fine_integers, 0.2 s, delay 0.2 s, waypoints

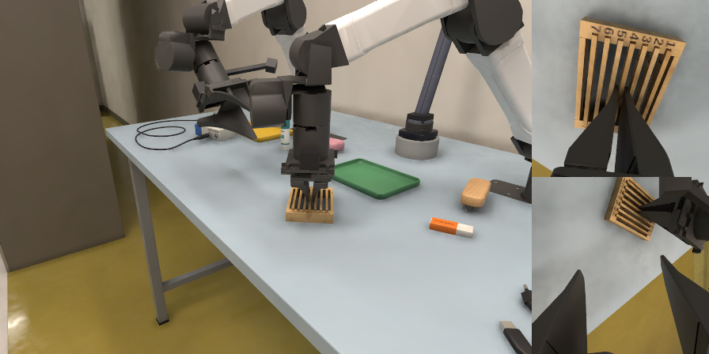R 416 -94 979, -3 67 -74, 9 74 66, 75. L 410 54 876, -1 -1 -100, -70 71 0, 6. Camera 826 494 1159, -54 -75 -38, -80 59 -3
41605,-9389,97870,-1111,-28759,-10972,7492,40957,5354,87593,11901,-28974,78,578

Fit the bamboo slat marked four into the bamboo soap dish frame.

41587,-9364,97896,-1114,-28726,-11012,7492,40625,5142,90909,11878,-29035,-29,578
